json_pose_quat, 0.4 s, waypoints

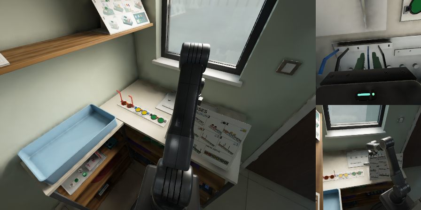R 631 -85 114, -5 1 -100, 33 94 0, 22. Base. Head 12 42. Camera -86 17 781, 72 16 -67, 21 -98 0
{"arm": {"position": [0.631, -0.085, 0.114], "rotation": [0.025, -0.169, -0.985, -0.002], "gripper": 0.022}, "base": [0.000, 0.000, 0.000], "head": [0.214, 0.738]}

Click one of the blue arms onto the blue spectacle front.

{"arm": {"position": [0.629, -0.084, 0.083], "rotation": [0.024, -0.169, -0.985, -0.003]}}
